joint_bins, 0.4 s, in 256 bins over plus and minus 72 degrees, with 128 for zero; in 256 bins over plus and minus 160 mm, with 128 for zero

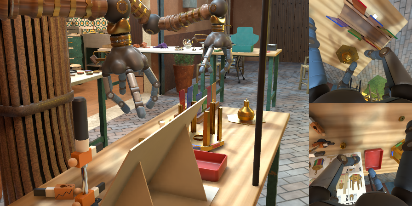R joints 70 71 -109 125 61 -80 19, 536 -267 215, 9 8 -99, 75 64 12, 48, tips 0 -15 179, 146 0 157, 0 52 179, -146 0 157. L joints 80 52 -86 107 54 -103 11, 581 466 218, 0 0 -100, -98 19 0, 39, tips 0 30 179, 146 0 158, 0 -29 178, -146 0 158. Torso joints 522. Base. Camera 1033 -1124 474, -43 87 -24, 90 44 -2

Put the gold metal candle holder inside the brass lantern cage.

124 136 127 123 140 136 78 63 128 128 128 128 128 128 128 128 128 128 128 128 128 128 128 128 128 128 128 52 128 128 128 128 128 128 128 128 128 128 128 128 127 128 128 128
